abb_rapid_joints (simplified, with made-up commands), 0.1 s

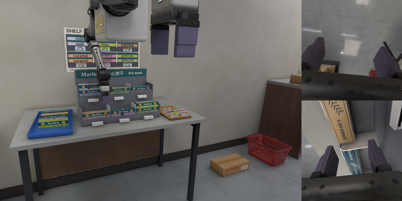R joints 10 78 -107 120 -10 -43 -80, 5 -399 163, 0 0 -100, 1 -100 0, 58. L joints 91 33 91 124 90 88 23, 48 622 525, 0 0 -100, 0 -100 0, 94. Torso joints 626. Base. Camera 245 996 529, -37 -89 -25, -92 38 3
T_ROB_R: MoveAbsJ [10.0,77.6,-107.3,120.3,-10.0,-43.1,-79.7], v10, fine, tool0;
T_ROB_R: g_MoveTo 57.8;
T_ROB_L: MoveAbsJ [90.9,33.4,91.2,123.6,90.3,88.1,23.0], v10, fine, tool0;
T_ROB_L: g_MoveTo 94.0;
Set_torso [626.5];
Set_base [0.0,0.0,0.0];

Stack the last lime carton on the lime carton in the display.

T_ROB_R: MoveAbsJ [17.8,77.1,-106.7,119.5,2.4,-41.8,-88.5], v400, fine, tool0;
Set_base [-0.2,0.0,0.0];
